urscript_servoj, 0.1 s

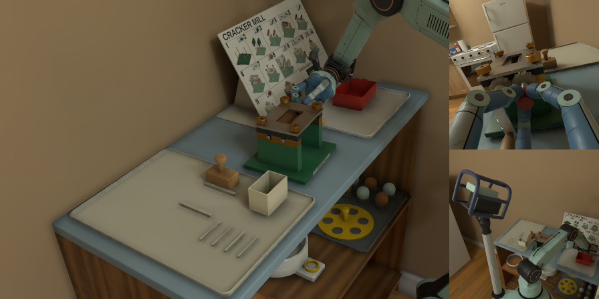R joints 45 62 80 69 107 -17, 452 -182 101, 31 95 -2, 67 -23 -71, 14, tips 0 -10 145, 10 5 145, -19 11 146. Torso joints 279. Base. Camera 301 1037 713, 26 -82 -52, -97 -25 -9
servoj([0.7910, 1.0747, 1.3957, 1.1994, 1.8758, -0.2971])
rq_move(230)
set_thumb([0.000, -0.010, 0.145])
set_index([0.010, 0.005, 0.145])
set_middle([-0.019, 0.011, 0.146])
set_torso([0.279])
set_base([0.000, 0.000, 0.0000])

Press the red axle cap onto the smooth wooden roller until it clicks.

servoj([0.7940, 1.0775, 1.3938, 1.1972, 1.8774, -0.2979])
rq_move(255)
set_thumb([0.000, -0.002, 0.141])
set_index([-0.001, 0.000, 0.139])
set_middle([-0.005, 0.004, 0.140])
